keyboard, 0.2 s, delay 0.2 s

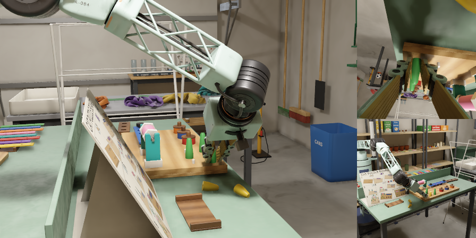R 93 340 1143, -15 66 74, -98 -1 -20, 21. Base. Camera 396, 0 20 98, 100 2 0

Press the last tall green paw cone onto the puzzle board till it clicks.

> l1 z10
